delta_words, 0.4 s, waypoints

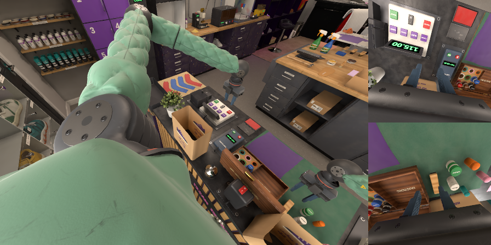R 535 704 143, -28 94 -18, 55 0 -84, 44. L 277 560 637, 0 100 0, 57 0 -82, 40. Base. Head 55 50. Camera 1693, 0 77 64, 100 1 0

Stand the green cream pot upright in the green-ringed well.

R right 51 down 22 near 60 tipaway 0 L right 0 B500500500
